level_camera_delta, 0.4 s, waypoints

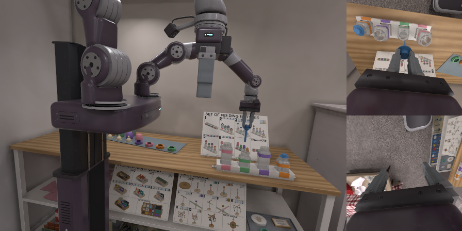R 71 15 425, 0 100 0, 18 0 98, 94. L 399 196 962, 2 100 7, -96 0 27, 23. Base. Camera 455, 1 17 98, 100 -5 0

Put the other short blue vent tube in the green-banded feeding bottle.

R500500500 L506579496500500500497 B500500500
